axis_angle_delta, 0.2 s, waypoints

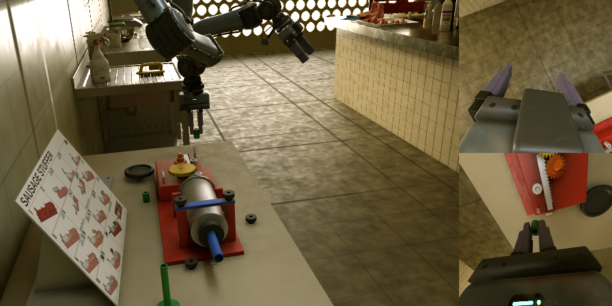R 172 -77 160, 1 0 -100, -91 -41 -1, 18. L 467 275 347, 64 6 -77, -3 -99 -10, 94. Base. Camera 750 -1401 643, -31 88 -37, 95 32 -4

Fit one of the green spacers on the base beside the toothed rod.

right position: -0.2 -1.7 -1.1; rotation: -0.06 0.03 1.00 5.4; gripper: 0.8
left position: 0.0 0.0 0.0
base: 0.0 0.0 0.0
